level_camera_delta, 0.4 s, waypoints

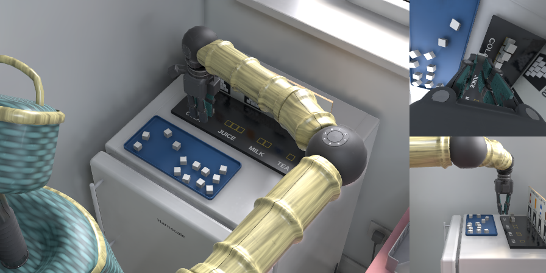R -13 1312 1211, 1 100 0, 55 0 84, 16. Base. Camera 2236, 0 76 65, 100 0 0

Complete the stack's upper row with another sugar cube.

R530496540500506500498 B500500500
